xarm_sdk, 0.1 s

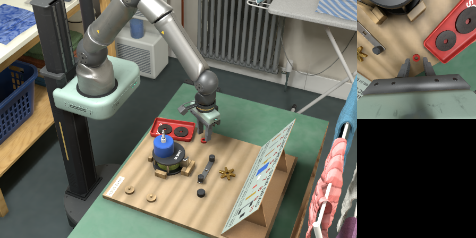R 545 -106 52, 0 0 -100, -86 52 0, 34. Camera 992 -1269 1190, -32 69 -65, 91 42 -1
arm.set_servo_cartesian([545.3, -105.6, 52.0, 180.0, 0.0, -121.1])
arm.set_gripper_position(264)

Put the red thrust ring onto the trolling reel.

arm.set_servo_cartesian([545.9, -106.5, 47.0, 179.9, -0.1, -121.1])
